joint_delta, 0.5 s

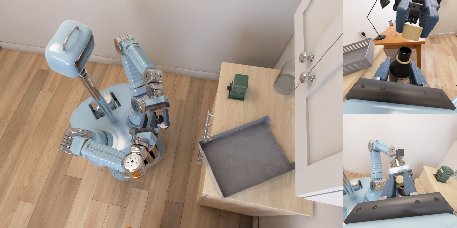R joints -41 31 -5 60 65 104 74, 316 146 1025, -72 66 -23, 55 74 39, 24. L joints 5 -48 11 131 30 33 112, 336 180 936, 87 -38 -31, -48 -79 -39, 49. Torso joints 242. Camera 712 43 1895, -37 19 -91, 54 84 -4

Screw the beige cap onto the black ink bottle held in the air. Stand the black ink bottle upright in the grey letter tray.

R509514506486498527470494 L499509515497495493497494
